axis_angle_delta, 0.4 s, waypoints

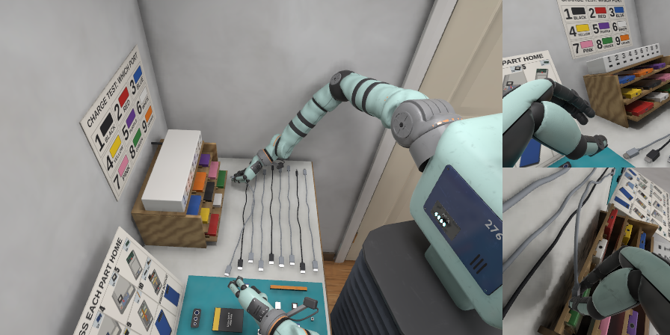R 409 -543 46, 70 -41 -58, 52 85 3, 2, tips 12 28 105, 14 49 106, 5 37 57. L 450 -99 142, 3 -72 -69, -78 42 -47, 26, tips 13 -20 104, 18 -58 105, 4 -58 105. Base. Camera 505 225 875, -14 -69 -71, -98 19 0

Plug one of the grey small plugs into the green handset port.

right position: 1.1 0.7 0.2; rotation: 0.01 0.01 1.00 13.3; gripper: 0.0; thumb: 0.0 0.5 -0.2; index: 0.0 -0.5 -0.2; middle: 0.0 0.0 0.1
left position: 0.0 0.0 0.0; gripper: 2.6; thumb: 0.0 0.0 0.0; index: 0.0 0.0 0.0; middle: 0.0 0.0 0.0
base: 0.0 0.0 0.0
